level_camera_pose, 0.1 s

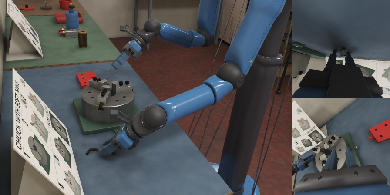R -96 516 1194, -65 64 -40, -22 35 91, 28. L -97 666 826, -69 71 16, -23 0 -97, 30. Base. Camera 685, 3 49 87, 100 -6 0
R476629548435564460478535591028 L476667457431571516477500403030 B500500500

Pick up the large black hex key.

R476629548435564460478535591031 L476667457431571516477500403000
